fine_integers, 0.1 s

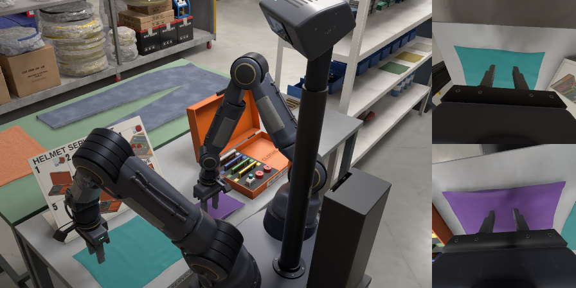R 348 -86 35, 0 0 -100, 4 100 0, 41. L 426 317 81, 0 0 -100, 100 -4 0, 38. Base. Camera -364 670 976, 56 -62 -54, -74 -67 0
34816,-8571,3514,-590,-31384,-3,4083,42576,31730,8096,-22670,-21729,26,3841,0,0,0

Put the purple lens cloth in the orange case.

34902,-8640,1360,-591,-31432,109,4083,42550,31724,8100,-22667,-21729,27,3841,1,4,-1
